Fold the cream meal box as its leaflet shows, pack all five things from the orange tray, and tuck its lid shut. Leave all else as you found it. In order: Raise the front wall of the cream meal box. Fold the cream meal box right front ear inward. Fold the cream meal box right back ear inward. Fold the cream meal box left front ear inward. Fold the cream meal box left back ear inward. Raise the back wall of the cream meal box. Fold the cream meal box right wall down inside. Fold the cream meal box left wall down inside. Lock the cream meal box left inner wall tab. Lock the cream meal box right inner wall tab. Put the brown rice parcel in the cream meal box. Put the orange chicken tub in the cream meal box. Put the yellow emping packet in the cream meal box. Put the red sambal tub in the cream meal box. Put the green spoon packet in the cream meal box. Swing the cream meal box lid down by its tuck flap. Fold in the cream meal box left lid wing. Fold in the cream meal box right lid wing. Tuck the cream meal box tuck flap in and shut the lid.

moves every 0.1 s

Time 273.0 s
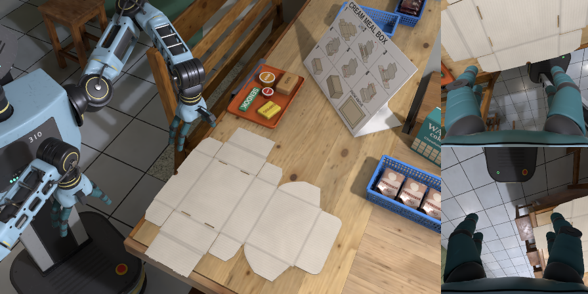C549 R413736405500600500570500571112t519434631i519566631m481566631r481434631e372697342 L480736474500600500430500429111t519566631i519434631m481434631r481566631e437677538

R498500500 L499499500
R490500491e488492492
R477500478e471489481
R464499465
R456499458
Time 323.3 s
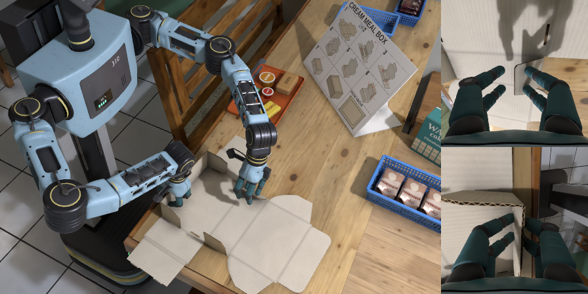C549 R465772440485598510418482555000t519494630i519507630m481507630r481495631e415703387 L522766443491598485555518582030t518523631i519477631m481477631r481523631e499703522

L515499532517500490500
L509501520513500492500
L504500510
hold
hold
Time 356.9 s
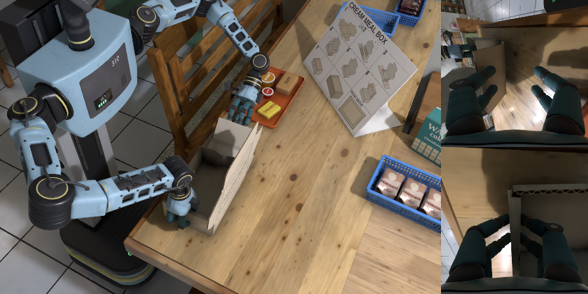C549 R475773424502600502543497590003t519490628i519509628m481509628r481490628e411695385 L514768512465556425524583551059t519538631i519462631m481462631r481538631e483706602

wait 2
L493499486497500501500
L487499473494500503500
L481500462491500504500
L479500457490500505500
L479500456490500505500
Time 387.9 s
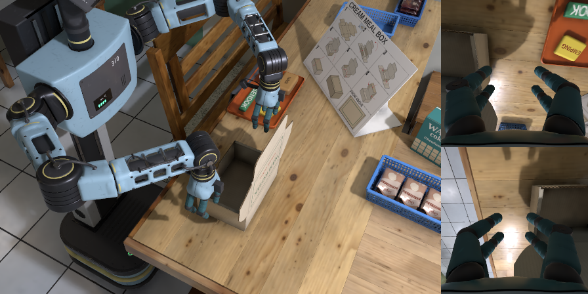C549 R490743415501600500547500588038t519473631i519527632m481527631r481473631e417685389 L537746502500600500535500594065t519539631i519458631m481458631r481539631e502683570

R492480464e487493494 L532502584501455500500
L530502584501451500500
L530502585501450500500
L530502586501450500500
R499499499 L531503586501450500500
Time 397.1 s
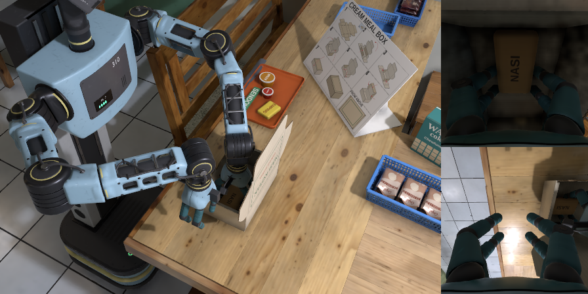C549 R488738406500600500547500588038t519473631i519527631m481527631r481473631e413683388 L512773445500600500412500547052t519535631i519467631m481466631r481535631e497695518

hold
L500500502t500491499i500516497m500516497r500484497
Lt500497499i500505499m500505499r500495499
Lt500501500i500499500m500499500r500501500
Lt500503500i500497500m500497500r500503500
Lt500505500i500495500m500495500r500505500
Lt500505500i500493500m500494500r500505500
Lt500503500i500495500
Lm500498500r500502500
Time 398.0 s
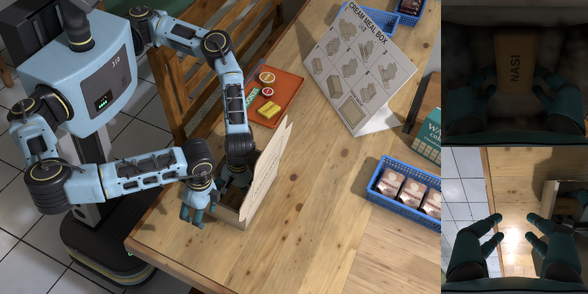C549 R488738406500600500547500588038t519473631i519527631m481527631r481473631e413683388 L512773446500600500412500547066t519541631i519459631m481459631r481541631e497696518

L499498501
L499492501
L499480501
L500454501e500476504
L501431506
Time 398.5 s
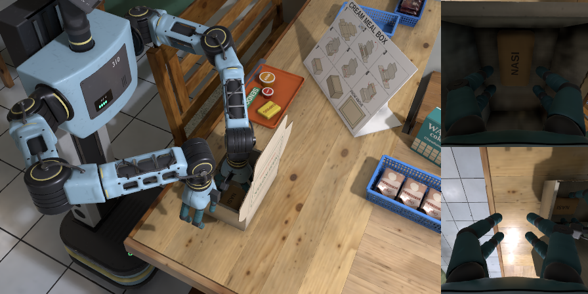C549 R488738406500600500547500588038t519473631i519527631m481527631r481473631e413683388 L512765446500600500412500547066t519541631i519459631m481459631r481541631e498693519

L506426526
L511436550
L517458574e517472571
L521479590e514481583
L523492598
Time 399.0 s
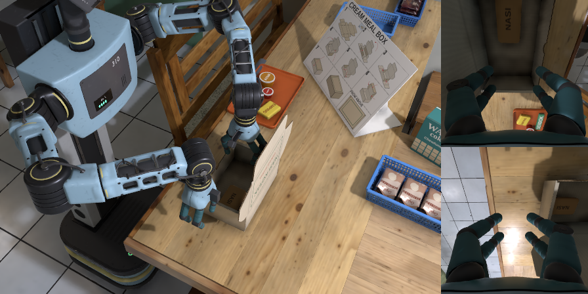C549 R488738406500600500547500588038t519473631i519527631m481527631r481473631e413683388 L518746468501600499412501547066t519541631i519459631m481459631r481541631e503679539

L523499602
L523501603
L522502603e485510585
L522502602e477513581
L522502602e470517577
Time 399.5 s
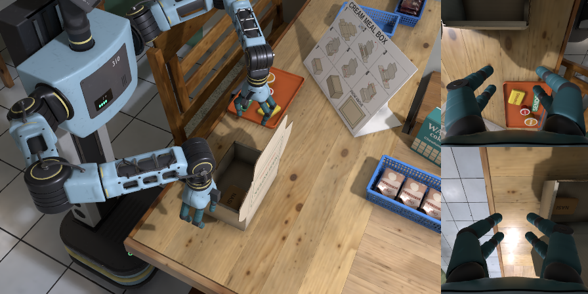C549 R488738406500600500547500588038t519473631i519527631m481527631r481473631e413683388 L528746507501600499412501547066t519541631i519459631m481459631r481541631e500681575

L522502602e466523570
L522503602e462525563
L522503602
L523503602
L523503602
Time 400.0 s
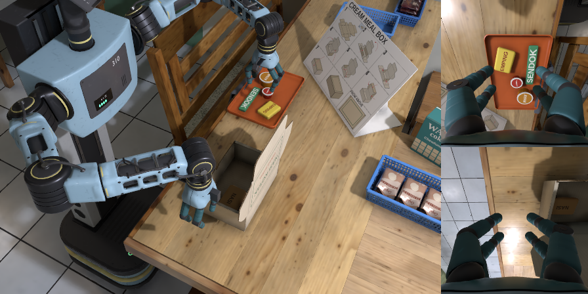C549 R488738406500600500547500588038t519473631i519527631m481527631r481473631e413683388 L537747547500600498412501547066t519541631i519459631m481459631r481541631e485691601

L522505600
L519519590
L515531575
L509531551
L505521529
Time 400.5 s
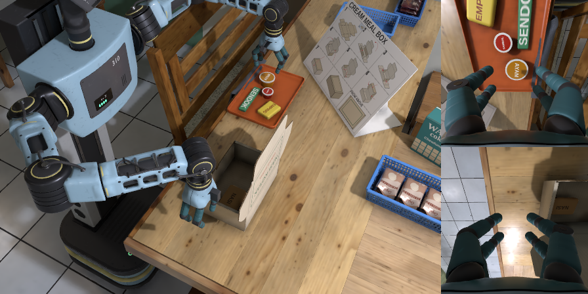C549 R488738406500600500547500588038t519473631i519527631m481527631r481473631e413683388 L544755576500600499412500547066t519541631i519459631m481459631r481541631e475698609

L501510513
hold
hold
hold
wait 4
L498498498
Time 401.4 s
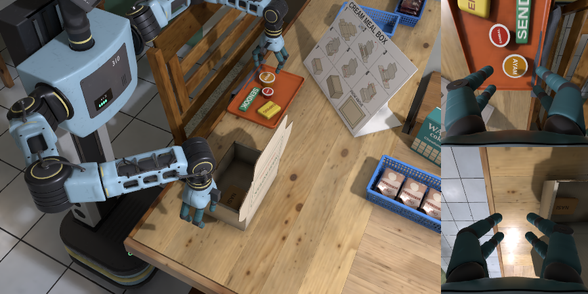C549 R488738406500600500547500588038t519473631i519527631m481527631r481473631e413683388 L544757578500600500412500547066t519541631i519459631m481459631r481541631e474699609

hold
hold
hold
hold
L499516500
L499533499
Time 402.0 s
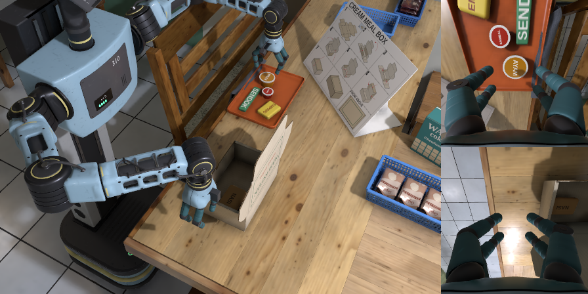C549 R488738406500600500547500588038t519473631i519527631m481527631r481473631e413683388 L544759578500600500412500547066t519541631i519459631m481459631r481541631e474699609

L499543500
L499542500
L499534500
L498525500
L498515500
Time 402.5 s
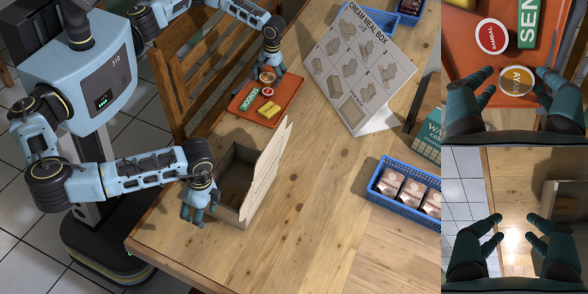C549 R488738406500600500547500588038t519473631i519527631m481527631r481473631e413683388 L545773578500600500412500547066t519541631i519459631m481459631r481541631e476699608

hold
hold
hold
hold
Lt500494500i500505500m500505500r500494500
hold
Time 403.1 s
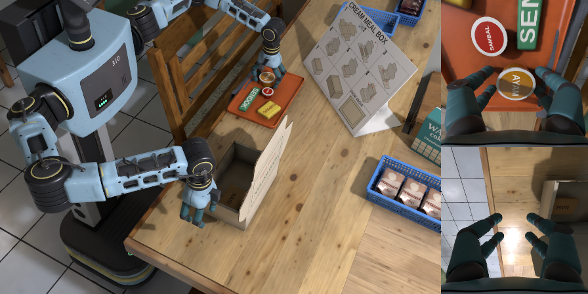C549 R488738406500600500547500588038t519473631i519527631m481527631r481473631e413683388 L544775578500600500412500547062t519539631i519461631m481461631r481539631e476699608

Li500505500m500505500
Lt500495500i500505500m500505500r500495500
Lt500495500i500505500m500505500r500495500
Lt500495500i500505500m500505500r500495500
Lt500495500i500505500m500505500r500495500
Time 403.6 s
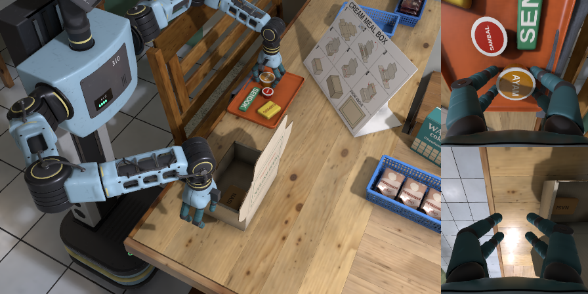C549 R488738406500600500547500588038t519473631i519527631m481527631r481473631e413683388 L544775578500600500412500547047t519531631i519467631m481468631r481532631e476699608

Lt500495500i500505500m500505500r500495500
Lt500495500i500505500m500505500r500495500
Lt500496500i500505500m500505500r500495500
Lt500501500i500501500m500501500r500501500
Lt500496499i500507498m500508498r500493498
Lt500490498i500515496m500516496r500485496
Lt500486496i500520494m500521494r500479494
L499498500
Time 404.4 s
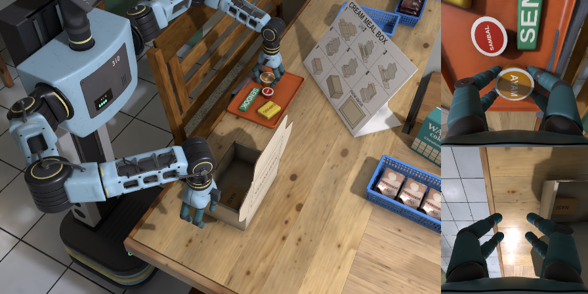C549 R488738406500600500547500588038t519473631i519527631m481527631r481473631e413683388 L544775578500600500412500547037t519526631i519473631m481472631r481527630e476699608

L499492499
L499483499m500520494
L499468499t500489497
L499457499
L499463500
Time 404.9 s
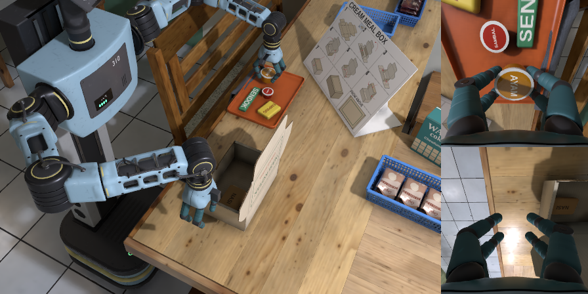C549 R488738406500600500547500588038t519473631i519527631m481527631r481473631e413683388 L545767578500600500412500547036t519526630i519473631m481472631r481527630e475699609

hold
L499490500
hold
hold
hold
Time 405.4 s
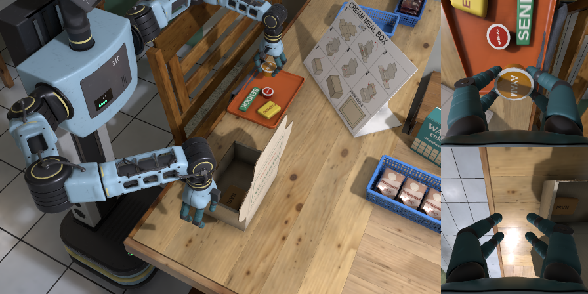C549 R488738406500600500547500588038t519473631i519527631m481527631r481473631e413683388 L545762578500600500412500547036t519526630i519473631m481472631r481527630e475699609

L497474489
L494453476
L490452452
L485467430
L482483413
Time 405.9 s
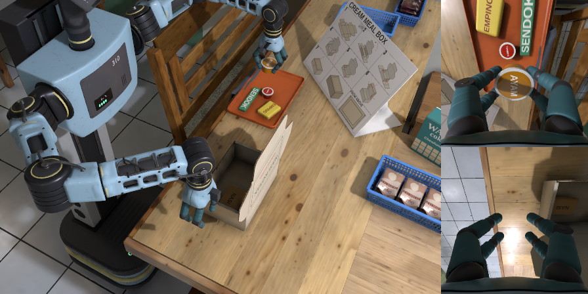C549 R488738406500600500547500588038t519473631i519527631m481527631r481473631e413683388 L543750566501600500412500547036t519526630i519473631m481472631r481527630e477697607

L480492406e536479467
L479496403
L478497403
L478498403
L478499403e538480437
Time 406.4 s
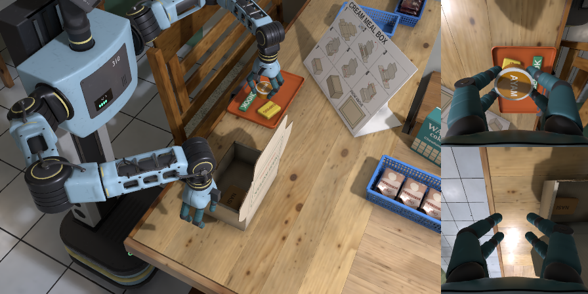C549 R488738406500600500547500588038t519473631i519527631m481527631r481473631e413683388 L536747529500600501412500547036t519526630i519473631m481472631r481527630e492689592

L478498402e534481431
L478498402e530486424
L478498402e524489418
L478500402499500500500e517494415
L478506404e510500413
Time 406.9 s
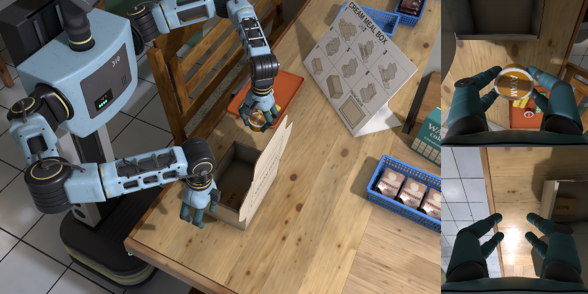C549 R488738406500600500547500588038t519473631i519527631m481527631r481473631e413683388 L528747492500600502412499547036t519525630i519473631m481472631r481527630e503683563

L479517410e503508416
L484542433e500520435
L489563459e500532455
L494568481e500532475
L497558493
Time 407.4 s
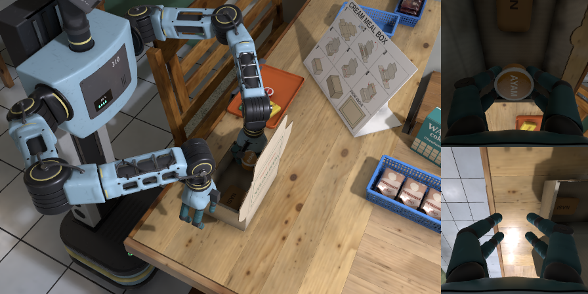C549 R488738405500600500547500588038t519473631i519527631m481527631r481473631e413683388 L523763467499600502412499547036t519526630i519473631m481472631r481527630e504690539

L498542499
L498528500
L499516501
L499508501
hold
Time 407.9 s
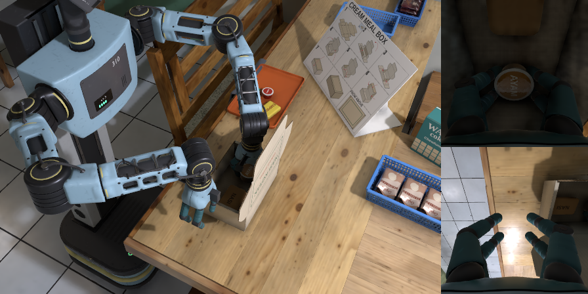C549 R488738406500600500547500588038t519473631i519527631m481527631r481473631e413683388 L523775466500600501412500547036t519526630i519473631m481472631r481527630e505695537

hold
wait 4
L500500502
hold
hold
L500499501i501519495m501520494r501481495
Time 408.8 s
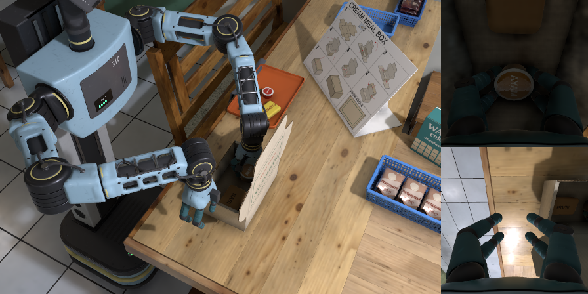C549 R488738406500600500547500588038t519473631i519527631m481527631r481473631e413683388 L523775467500600501412500547036t519525630i519473631m481472631r481526631e505696537

Li501519495m501520494r501481495
Li501519495m501520494r501481495
Li501519495m501520494r501481495
Lt499492498i501514496m501515496r501486496
Lt500497499i500505499m500505499r500495499
Lt500501500i500499500m500499500r500501500
Lt500503500i500497500m500497500r500503500
Lt500505500i500495500m500495500r500505500
Lt500512500i500489500m500489500r500511500
Lt500511501r500510500
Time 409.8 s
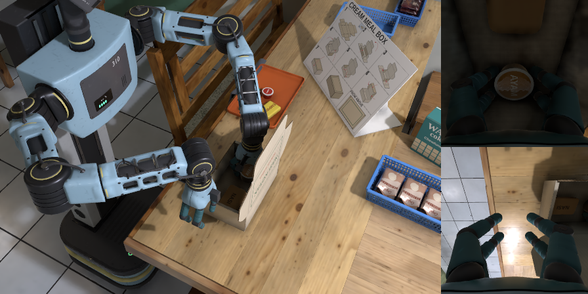C549 R488738406500600500547500588038t519473631i519527631m481527631r481473631e413683388 L523775467500600501412500547053t519535630i519465631m481465631r481534631e505696537

Lt500507501i500494500m500494500r500507500
Lm500499500
hold
L499498501
L499492501
L499481501
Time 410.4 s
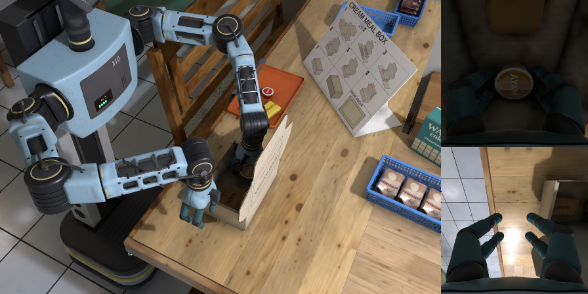C549 R488738406500600500547500588038t519473631i519527631m481527631r481473631e413683388 L523774467500600501412500547061t519539631i519462631m481461631r481539631e505695537

L499457500
L500435503e499471508
L503425516500502500500e499466521
L508429533500503500500e499467534
L514450556500505500500e499477552
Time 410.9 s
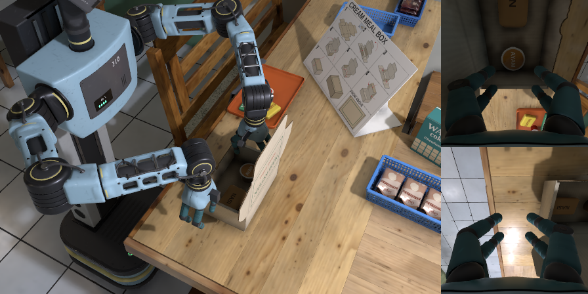C549 R488738406500600500547500588038t519473631i519527631m481527631r481473631e413683388 L524750472501600500412501548061t519539631i519462631m481461631r481539631e505685544

L519473574500507501500
L522491586501508501500
L523499590501509501500
L523502592501508501500
L522503592501508501500e478511567
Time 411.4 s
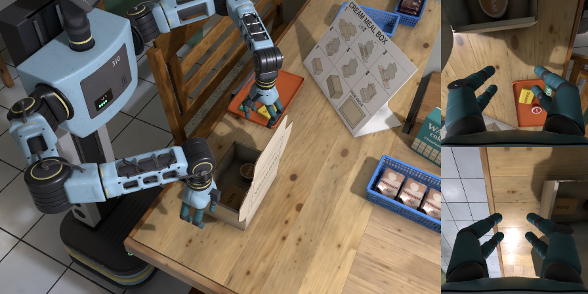C549 R488738406500600500547500588038t519473631i519527631m481527631r481473631e413683388 L533746504500600499418501557061t519539631i519462631m481461631r481539631e502684572

L522504593501508501500e475511560
L522507590501508500500
L519522578501507500500
L514536562502506500500
L509535541
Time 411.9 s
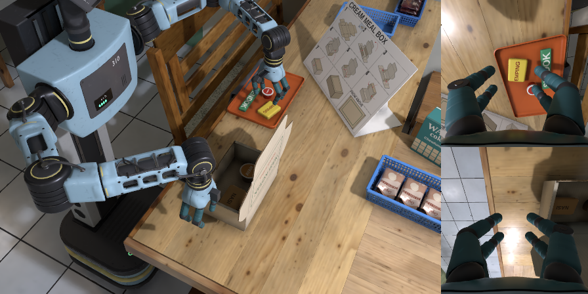C549 R488738406500600500547500588038t519473631i519527631m481527631r481473631e413683388 L541754535500600499424500565061t519539631i519462631m481461631r481539631e492690592

L504524523
hold
hold
hold
hold
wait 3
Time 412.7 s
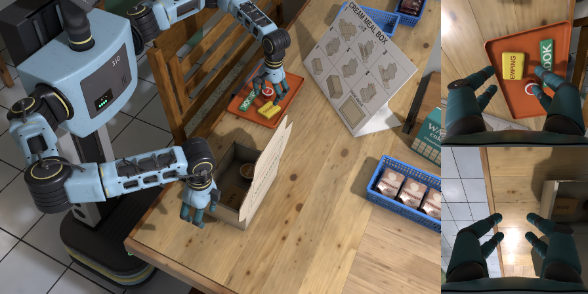C549 R488738406500600500547500588038t519473631i519527631m481527631r481473631e413683388 L542758539500600501425499566061t519539631i519462631m481461631r481539631e491692595

L498499499
hold
hold
L499499499
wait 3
L498515498500502500500t499501500i500498500m500498500r500501500
L498530496500504500500
